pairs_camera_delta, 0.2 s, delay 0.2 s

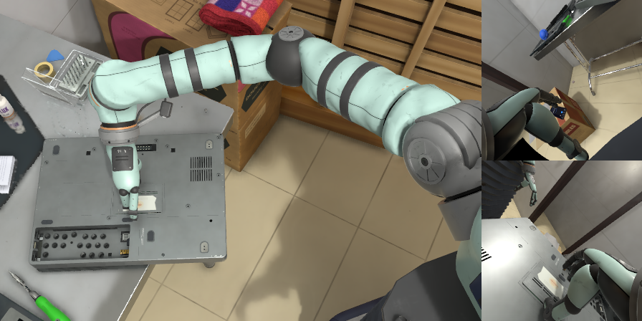R -182 67 974, 1 60 80, 4 80 -60, 40, tips 13 4 98, 13 76 99, 5 37 62. L 167 381 900, 0 44 90, 94 -31 14, 81, tips 13 10 103, 18 -89 104, 3 -89 105. Camera 949, 0 -44 -90

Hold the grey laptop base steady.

R: position x=-1 y=+1 z=+4 rotation rx=+8.5 ry=-0.4 rz=+0.2 grip=+1 thumb thumb_x=+0 thumb_y=-1 thumb_z=+0 index index_x=+0 index_y=+0 index_z=+0 middle middle_x=+0 middle_y=+0 middle_z=+0 | L: position x=+0 y=+0 z=+0
